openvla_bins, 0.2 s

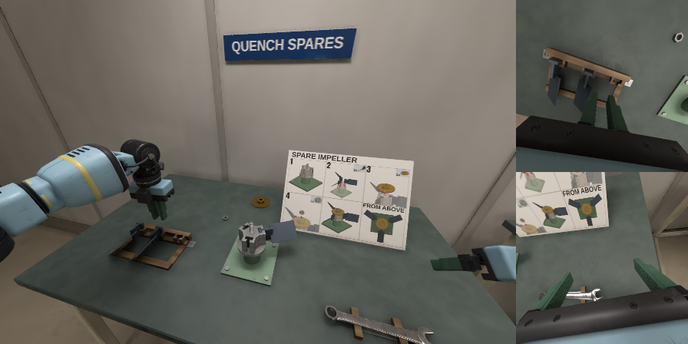R 421 189 366, 7 47 88, 99 5 -11, 110. L -312 137 591, 0 89 45, 99 7 -13, 18. Base. Head 7 27. Camera 518, 0 -89 -45

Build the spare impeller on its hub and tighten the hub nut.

128 128 128 128 128 128 255 110 147 140 128 142 134 41 128 128 128 128 128
